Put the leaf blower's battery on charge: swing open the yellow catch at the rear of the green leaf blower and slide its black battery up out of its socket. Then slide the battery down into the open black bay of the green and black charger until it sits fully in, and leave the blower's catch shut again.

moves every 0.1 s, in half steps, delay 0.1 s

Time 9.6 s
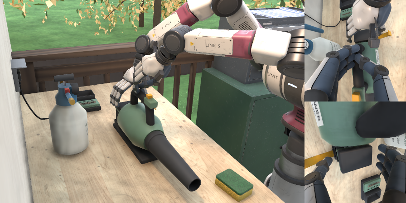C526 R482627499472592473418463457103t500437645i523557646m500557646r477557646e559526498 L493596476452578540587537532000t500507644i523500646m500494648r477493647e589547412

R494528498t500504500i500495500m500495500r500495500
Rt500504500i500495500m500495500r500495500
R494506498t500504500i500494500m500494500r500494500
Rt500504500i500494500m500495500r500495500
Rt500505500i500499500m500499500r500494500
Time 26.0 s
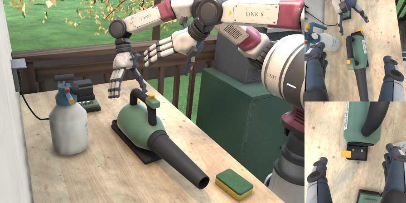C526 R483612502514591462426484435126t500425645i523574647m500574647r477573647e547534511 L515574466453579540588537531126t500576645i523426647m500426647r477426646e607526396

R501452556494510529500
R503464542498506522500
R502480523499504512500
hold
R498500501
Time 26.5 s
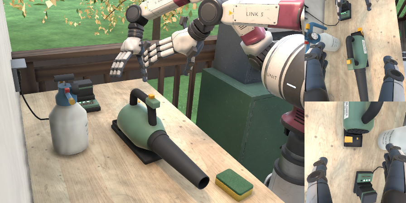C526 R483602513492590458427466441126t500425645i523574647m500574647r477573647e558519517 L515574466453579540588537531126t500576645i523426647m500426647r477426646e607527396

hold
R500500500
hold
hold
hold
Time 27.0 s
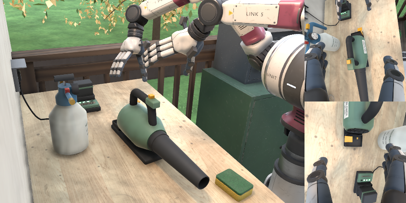C526 R483602513492590458427466441126t500425645i523574647m500574647r477573647e558519518 L515574466453579540588537531126t500576645i523426647m500426647r477426646e607526396

hold
hold
hold
hold
hold
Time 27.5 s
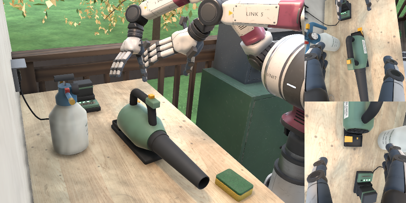C526 R483602513492590458427466441126t500425645i523574647m500574647r477573647e558519517 L515574466453579540588537531126t500576645i523426647m500426647r477426646e607526396

hold
hold
hold
hold
hold
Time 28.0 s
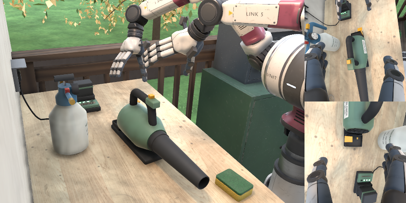C526 R483602513492590458427466441126t500425645i523574647m500574647r477573647e558519517 L515574466453579540588537531126t500576645i523426647m500426647r477426646e607526396

done
